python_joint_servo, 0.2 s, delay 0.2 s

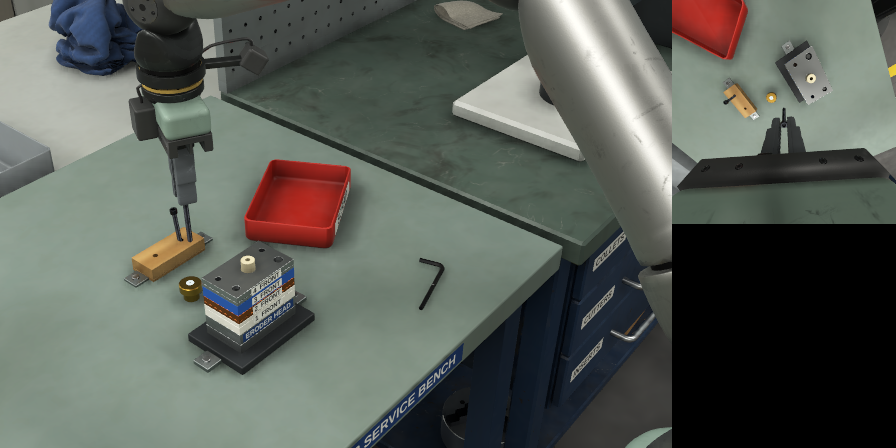R joints 17 42 33 76 -23 69 -45, 647 31 181, -1 0 -100, -89 46 1, 9. Torso joints 570. Camera -35 583 741, 53 -63 -58, -77 -64 0
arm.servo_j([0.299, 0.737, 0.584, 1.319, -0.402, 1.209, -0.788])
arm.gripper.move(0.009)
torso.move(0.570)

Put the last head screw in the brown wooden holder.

arm.servo_j([0.167, 0.943, 0.416, 0.967, -0.352, 1.293, -0.202])
arm.gripper.move(0.000)
